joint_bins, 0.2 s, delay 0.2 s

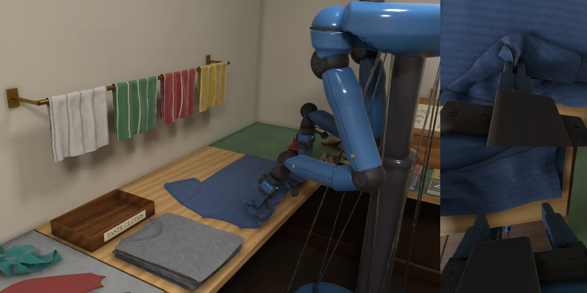R joints 6 -22 131 0 -110 -6, 289 -238 95, -1 0 -100, 0 -100 0, 80. L joints -18 -36 123 -9 -61 20, 313 172 36, 47 -1 -88, -1 -100 0, 5. Torso joints 736. Base. Camera -316 1478 769, 50 -80 -33, -85 -53 2

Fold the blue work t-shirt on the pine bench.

128 128 128 128 128 128 217 129 130 132 129 119 126 1 128 128 128 128
